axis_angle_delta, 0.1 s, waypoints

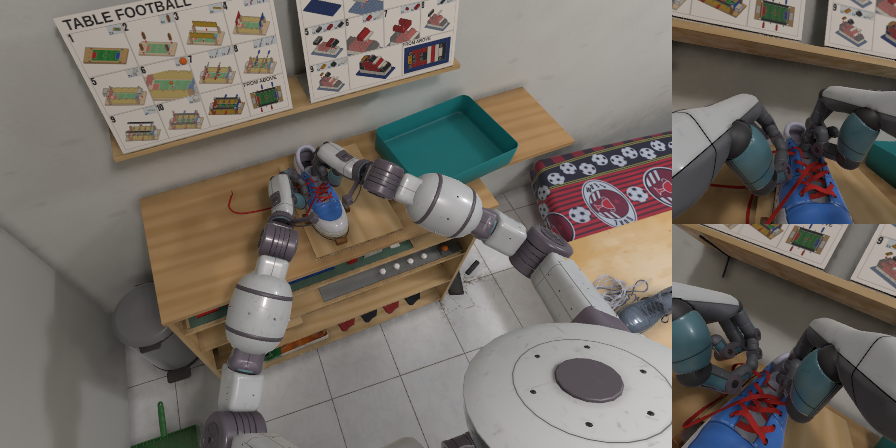R 927 32 888, 43 30 -85, 84 22 50, 0, tips 30 55 100, 26 60 154, 8 54 93. L 901 84 881, 46 -63 -63, -88 -24 -40, 0, tips 24 -48 133, 28 -64 135, 9 -56 79. Base. Camera 176 271 1826, 51 -20 -84, -37 -93 0

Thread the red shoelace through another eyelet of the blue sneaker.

right position: 0.1 -0.1 -0.4; rotation: 0.91 -0.36 -0.22 0.3; thumb: 0.0 -0.2 0.1; index: 0.0 0.0 0.0; middle: 0.0 0.0 0.0
left position: 0.1 -0.4 -0.2; rotation: -0.27 0.96 0.00 1.6; gripper: 0.0; thumb: 0.1 -0.9 -0.5; index: 0.1 1.0 -0.6; middle: 0.0 0.0 0.0
base: 0.0 0.0 0.0
